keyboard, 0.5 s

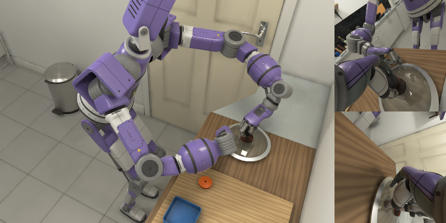R 271 1067 835, 57 80 22, -35 0 94, 27, tips 12 18 124, 14 76 125, 6 43 73, -10 40 65. L 345 1013 860, -1 100 -1, 87 1 49, 48, tips 15 -15 124, 24 -78 125, 7 -78 125, -10 -40 66. Base. Camera 1098, 0 72 69, 100 0 0

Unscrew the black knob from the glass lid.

R> x1 L> e9
